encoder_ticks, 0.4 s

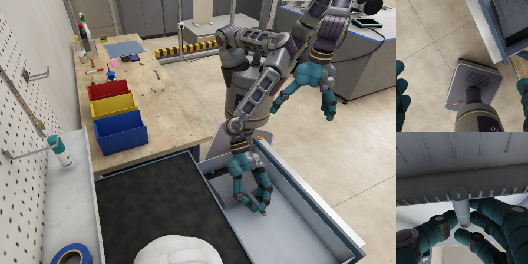R joints -52 91 -68 84 -55 -53 -5, 906 202 865, 51 50 -70, -65 76 7, 16, tips 0 -19 231, 37 10 234, 0 25 234, -37 -3 229. L joints -19 8 -21 115 -20 59 116, 539 290 1136, 0 0 -100, 29 -96 0, 202, tips 0 120 232, 37 -117 234, 0 -117 234, -37 -117 234. Torso joints 92. Camera 1485 149 1741, -70 -26 -66, -35 94 0
1457,3083,1278,3009,1420,1444,1987,16,0,-19,231,37,10,234,0,25,234,-37,-3,229,1826,2142,1808,3352,1817,2715,3369,202,0,120,232,37,-117,234,0,-117,234,-37,-117,234,92

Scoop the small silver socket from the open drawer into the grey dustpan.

1456,3093,1258,2935,1265,1477,2138,0,0,1,223,37,2,230,0,-2,223,-37,-4,229,1827,2142,1808,3352,1818,2715,3369,202,0,120,232,37,-117,234,0,-117,234,-37,-117,234,92
